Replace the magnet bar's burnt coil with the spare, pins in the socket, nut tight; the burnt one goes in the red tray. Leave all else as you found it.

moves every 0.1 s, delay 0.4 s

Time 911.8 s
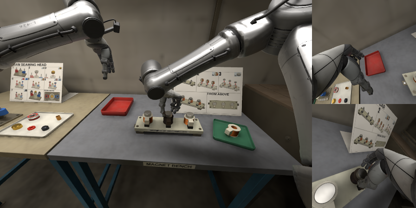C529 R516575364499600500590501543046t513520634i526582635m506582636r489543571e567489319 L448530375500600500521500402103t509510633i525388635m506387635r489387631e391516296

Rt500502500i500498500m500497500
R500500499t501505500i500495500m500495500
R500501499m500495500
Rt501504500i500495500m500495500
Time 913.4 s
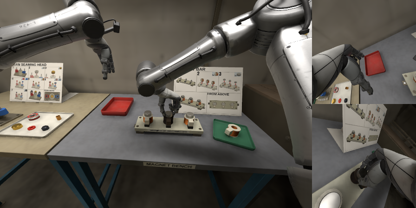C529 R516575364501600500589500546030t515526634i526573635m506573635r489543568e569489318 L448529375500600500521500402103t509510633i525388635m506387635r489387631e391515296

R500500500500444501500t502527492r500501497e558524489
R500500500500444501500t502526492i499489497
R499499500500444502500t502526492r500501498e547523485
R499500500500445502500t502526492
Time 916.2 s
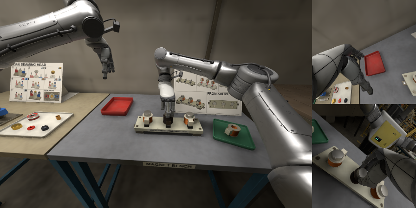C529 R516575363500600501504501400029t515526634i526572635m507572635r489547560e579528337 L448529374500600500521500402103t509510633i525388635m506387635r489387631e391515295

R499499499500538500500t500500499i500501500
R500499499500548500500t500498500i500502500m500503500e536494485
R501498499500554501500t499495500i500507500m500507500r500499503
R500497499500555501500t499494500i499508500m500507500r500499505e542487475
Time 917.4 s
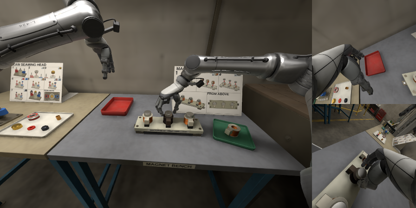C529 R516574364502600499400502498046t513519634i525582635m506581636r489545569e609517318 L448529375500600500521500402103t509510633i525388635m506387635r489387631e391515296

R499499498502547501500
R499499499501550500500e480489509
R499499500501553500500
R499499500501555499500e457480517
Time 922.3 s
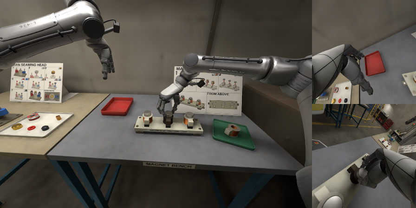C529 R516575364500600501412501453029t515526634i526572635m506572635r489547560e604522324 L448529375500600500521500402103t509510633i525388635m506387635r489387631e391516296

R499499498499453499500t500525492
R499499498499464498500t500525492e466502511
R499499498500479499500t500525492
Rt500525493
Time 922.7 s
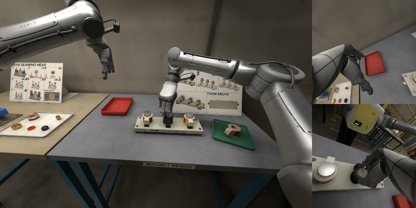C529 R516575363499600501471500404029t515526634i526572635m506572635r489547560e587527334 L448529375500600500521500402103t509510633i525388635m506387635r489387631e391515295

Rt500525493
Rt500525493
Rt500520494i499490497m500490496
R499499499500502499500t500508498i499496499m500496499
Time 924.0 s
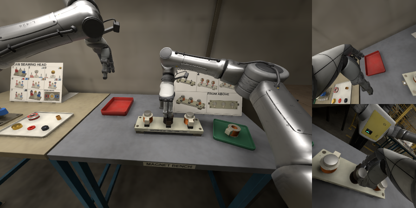C529 R516575363501600500471500404034t514523634i526574635m506573636r489547560e585526334 L448529374500600500521500402103t509510633i525388635m506387635r489387631e391515295

R500498499501555501500t500501500r500499505
R500498499501555501500r500498504
R500498499501551501500e513472472
R500498499501547501500
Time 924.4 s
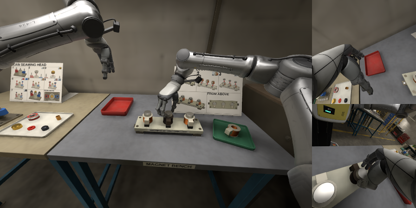C529 R515575364502600500408502460047t513519634i526582635m506582636r489545566e606518321 L448529374500600500521500402103t509510633i525388635m506387635r489387631e391515296

R499498498502544501500e499476484
R499499498502544501500
R499499498501544501500
R499500499501548500500
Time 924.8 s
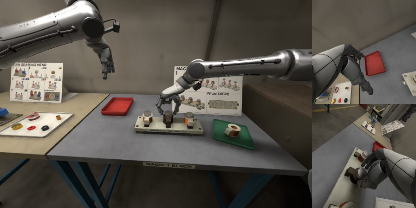C529 R516575364502600499403502525046t514520634i526582635m506582636r489544571e612510312 L448529375500600500521500402103t509510633i525388635m506387635r489387631e391515296

R499499499501552499500e470485513
R499499499501554499500
R500499499501555499500e449477515
R500499499501555499500
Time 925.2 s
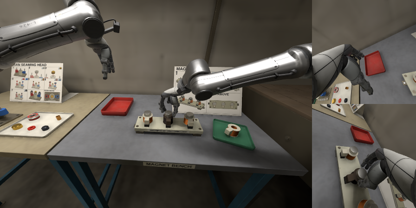C529 R516574364500600499443501582046t514520634i526582635m506582636r489543571e609503309 L448529375500600500521500402103t509510633i525388635m506387635r489387631e391516296

R500498499501555498500e438478513
R500498499500555498500
R500498498500555498500e438486509
R500499497500552498500e441488505
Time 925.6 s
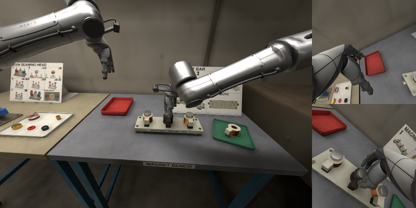C529 R516574364499600499516501599046t514520634i526582635m506582636r489543571e592494314 L448529375500600500521500402103t509510633i525388635m506387635r489387631e391515296

R500498498500546498500
R500498498500529498500
R500499498500512498500
R501499499
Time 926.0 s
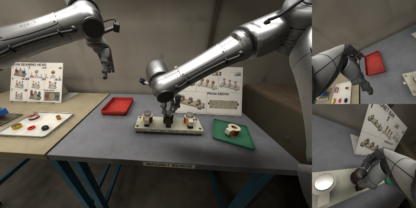C529 R516574364498600500580502560046t514520634i526582635m506582636r489543571e570487317 L448529375500600500521500402103t509510633i525388635m506387635r489387631e391515296

hold
hold
hold
R501500499t500503500i500497500m501496500
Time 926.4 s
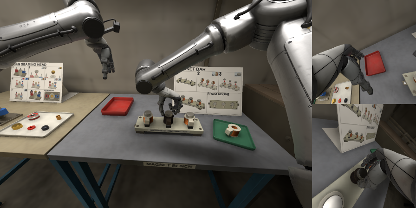C529 R516574364500600500596500529046t514520634i526582635m506582636r489543571e562487317 L448529375500600500521500402103t509510633i525388635m506387635r489387631e391515296

Rt501505500i500495500m501494500
R501500499i500495500
R500500499t501504500i500495500m500494500
Rt500499500i500495500m500494500
R500500499i500495500m500494500
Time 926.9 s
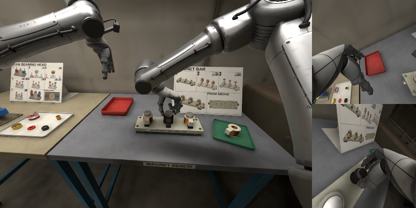C529 R516574364500600500596500529043t514521634i526580635m507580636r489543571e562487317 L448529375500600500521500402103t509510633i525388635m506387635r489387631e391515296

R501500499i500495500m500499499
Rt500506499i499498499m499496498
R499500499500496500500t501517497i499494498m499492497r500501498
R499500499500491500500t502520496i499492498m499491497r500500497
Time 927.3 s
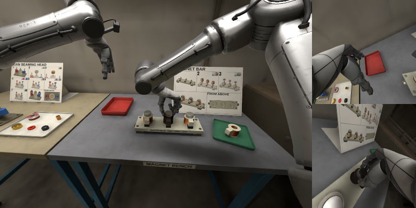C529 R516575364500600500596500529034t514523634i526574636m507574636r489543571e562487318 L448529375500600500521500402103t509510633i525388635m506387635r489387631e391515296

R500499499500482500500t501517496m500491497r500500497
R501499499500472500500t501516496i498491497m500489496r500500497
R501500500500460501500t501517496r500500497e534503496
R500500500500451501500t501520495i498490497m500489496r500500497
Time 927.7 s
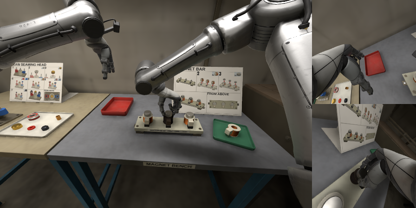C529 R516575364500600500595500533031t514525634i526572635m506573635r489544570e563487318 L448529375500600500521500402103t509510633i525388635m506387635r489387631e391515296

R500499499500445501500t501523494i499490497m500488496r500501497
R500499499500444501500t501525493i499489497m500487496r500501497e559520492
R500499500500444501500t501525493r500501497
R500499499500445501500t501525493e554525488
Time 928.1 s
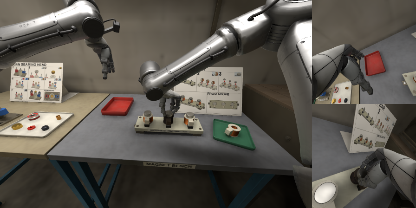C529 R516575364501600500571500571030t514525634i525571635m506572635r489544566e577488316 L448529375500600500521500402103t509510633i525388635m506387635r489387631e391515296

R500500499500444502500t501525493r500501498
R500500499500445502500t501525493m500488495e537519487
R500499499500450502500t501525493r499501499
R500499500500455501500t501525493
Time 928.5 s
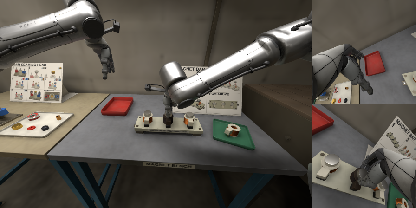C529 R516575364501600500500500600030t514525634i526571635m506571635r489545562e599496312 L448529375500600500521500402103t509510633i525388635m506387635r489387631e391516296

R500500500499458501500t500525493r500501500e506512504
R500500500499458501500t500525492e506527514
R499500500499456501500t500525492e505541524
R500499500499452501500t500525493
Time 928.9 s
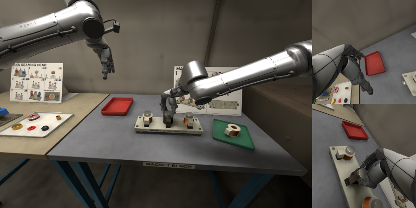C529 R515575364501600500432501573030t514525634i526571635m507572635r489546560e610502307 L448529375500600500521500402103t509510633i525388635m506387635r489387631e391516296

R499499499499447501500t500525493
R499499498499444501500t500524493i498488497
R499499498498444500500t500524493
R499499498498444500500t500524493e456520535
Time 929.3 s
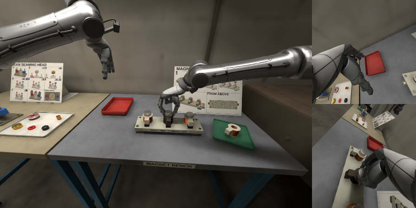C529 R515575364501600501402501521029t514525634i526571635m507571635r489547560e612514314 L448529375500600500521500402103t509510633i525388635m506387635r489387631e391515296

R499499498499444499500t500524493
R499499498499444499500t500524493e449513528
R500499498499444499500t499524493e448506523
R500499499499452499500t499524493
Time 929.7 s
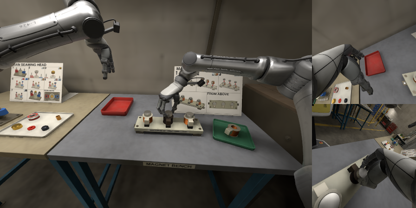C529 R516575363500600501416500446029t515526634i526572635m507572635r489547560e600524327 L448529375500600500521500402103t509510633i525388635m506387635r489387631e391515296

R499499499500463499500t499524493
R500499498500478499500t499524493e478502508
Rt499524493
Rt499524493
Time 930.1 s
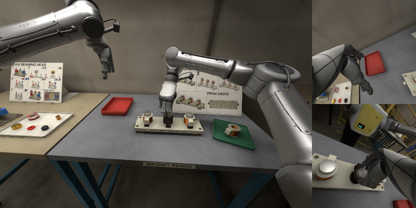C529 R516575363499600500478500402029t515526634i526572635m507572635r489547560e583527335 L448529374500600500521500402103t509510633i525388635m506387635r489387631e391515295

R499499499500500499500t499524493
Rt499524493
Rt499521494i498490497m500490496
R500499499500502500500t499509498i499496499m500496499
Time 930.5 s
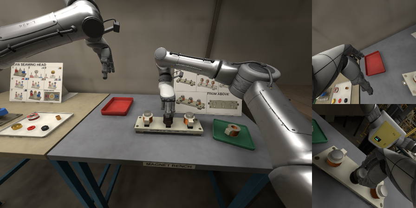C529 R516575363500600500504500400029t515526634i526572635m507572635r489547560e579527337 L448529374500600500521500402103t509510633i525388635m506387635r489387631e391515295

R499499498500505500500t500499500i500501500m499500500
R499499498500514500500m500501500
R499499499500523500500
R500499499500536500500t500500499i500501500m500501500e524496491
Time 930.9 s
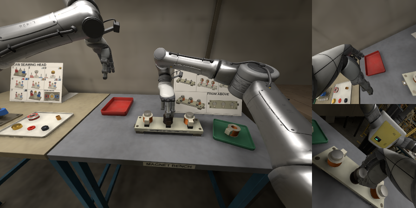C529 R516575363500600500504500400030t515526634i526572635m507572635r489547560e579527337 L448529374500600500521500402103t509510633i525388635m506387635r489387631e391515296

R500499499500547500500t500499500i500502500m500502500
R501498499501553500500t499495500i500507500m500507500r500499502e542490479
R501498499501555501500t499494500i500507500m500508500r500498505
R500497499501555501500t499496500i499505500r500499506e542485471
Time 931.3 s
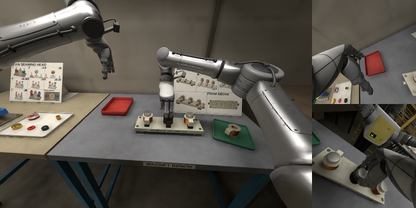C529 R515575363501600500480500402033t514523634i526574635m507573635r489547560e585526335 L448529374500600500521500402103t509510633i525388635m506387635r489387631e391515295

R500498499500555501500t500500501r500499506
R500498500501555501500r500499505e532479468
R500498500501555501500t500502500r500498504
R500498499502552501500e515471471
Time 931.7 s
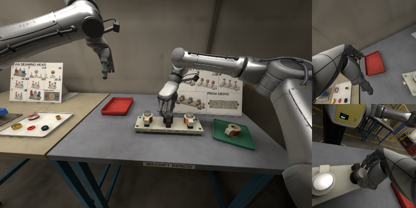C529 R515575363502600500419501442046t513518634i526581635m507580635r489545564e602521325 L448529374500600500521500402103t509510633i525388635m506387635r489387631e391515295

R500499498502547501500e505470476
R499498497502544501500r500500501
R499499498501543501500
R499499498501544501500
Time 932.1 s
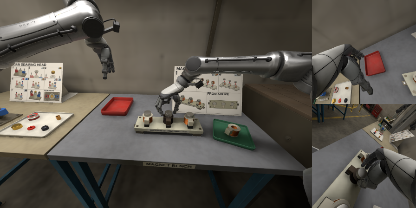C529 R515574364502600499401502516046t513519634i525581635m507582635r489543570e612511312 L448529375500600500521500402103t509510633i525388635m506387635r489387631e391515296

R499500499501547500500
R499499499501551499500e472486512
R499499499501554499500
R500498499502555499500e450477516
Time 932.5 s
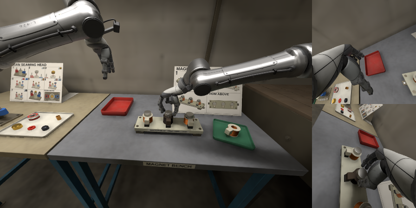C529 R516574364500600499429501571045t514520634i525581635m507582635r489543571e611504308 L448529375500600500521500402103t509510633i525388635m506387635r489387631e391515296

R500498499501555498500
R500498499501555498500e438478514
R500499498500555498500
R500499498500555498500e439486509
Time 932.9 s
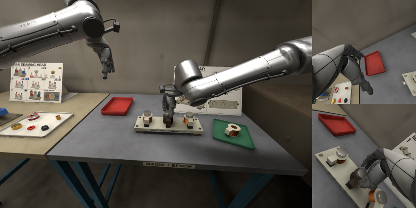C529 R516574364499600498495501600045t514520634i525581635m507582635r489543571e598497313 L448529375500600500521500402103t509510633i525388635m506387635r489387631e391515296

R500499497500552498500e441488505
R499498498500546498500
R500498498500531498500
hold
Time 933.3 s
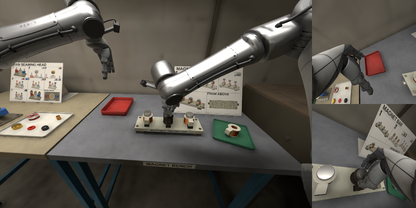C529 R516574364498600499566502575045t514520634i525581635m507582635r489543571e576489317 L448529375500600500521500402103t509510633i525388635m506387635r489387631e391515296

hold
hold
Ri500499500m500499500
R500500499t501504500i500496500m500495500
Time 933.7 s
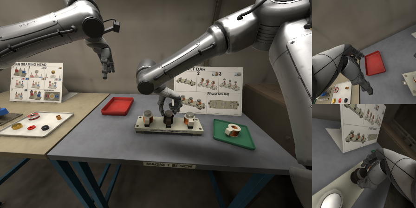C529 R516574364499600500596501529045t514520634i525581635m507582635r489543571e563487318 L448529375500600500521500402103t509510633i525388635m506387635r489387631e391515296

R500501499i500495500
Rt501504500i500495500m500495500
R501500499t501503500i500495500m500495500
Rt500503500i500495500m500495500
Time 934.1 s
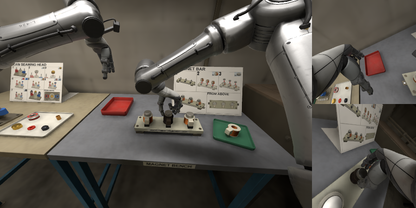C529 R516574364500600500596500529045t514520634i525581635m507581635r489543571e563487318 L448529375500600500521500402103t509510633i525388635m506387635r489387631e391515296

Rt500500501i500495500m500498500
R500500499t500504499i500498499m500498499
R500500499500497500500t501515497i499494498m500494497r500501497
R500500499500491500500t502524493i499490497m500489496r500500497
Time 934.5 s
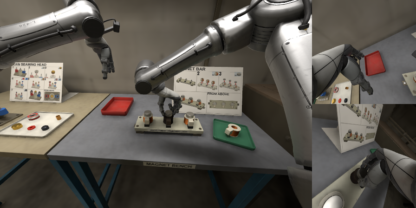C529 R516575364500600500596500529034t514524634i525574636m507575636r489543571e563488318 L448529375500600500521500402103t509510633i525388635m506387635r489387631e391515296

R500499499500482500500t502525493i498488497m500489496r500500497
R500499500500472500500t502525493i498487497m500488496r500500497e520500497
R500499500500460501500t502524493r500500497
R500499500500450501500t502525493r500500497
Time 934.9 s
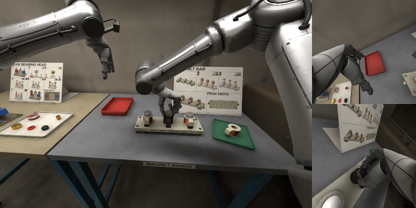C529 R516575364500600500594500534031t515526634i526573635m507573635r489544569e564488318 L448529375500600500521500402103t509510633i525388635m506387635r489387631e391515296

R500499500500445501500t502525493r500501497e555514493
R500499500500445501500t502525493r500501497
R499499500500445501500t502526492r500501497e558523490
R499499500500445501500t502526492m499489496r500501497
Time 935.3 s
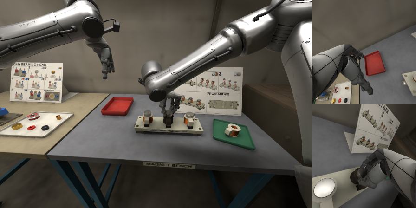C529 R516575364501600499563500577030t515526634i525572635m507573635r489544565e577489316 L448529375500600500521500402103t509510633i525388635m506387635r489387631e391515296

R499499499500444502500t502526493e548523486
R499499499499445502500t502526492r500501499
R499499500500450502500t502526492r500501499
R499499500500456502500t502526492
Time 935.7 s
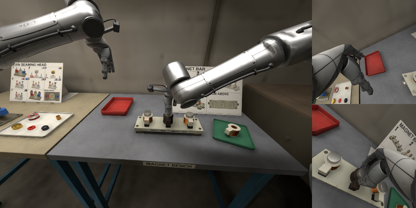C529 R515575364502600500490501599030t514526634i525572635m507572635r489545562e599497312 L448529375500600500521500402103t509510633i525388635m506387635r489387631e391515296

R499499500499459501500t502526493
R499500500499458500500t502526492e504524514
R498499500499456501500t502526492e504540524
R499499500498452501500t502526493m500490497
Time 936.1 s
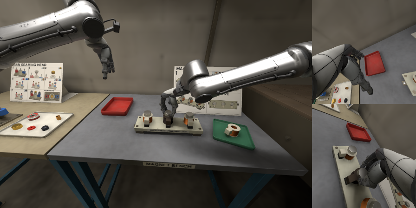C529 R515575364501600501427500568030t514526634i525572635m506572635r489546560e611503307 L448529375500600500521500402103t509510633i525388635m506387635r489387631e391515296

R499499499498447501500t501526493
R498499498498445501500t501525493
R498499497498444500500t501524492
R498499497498444500500t501524492e456519535
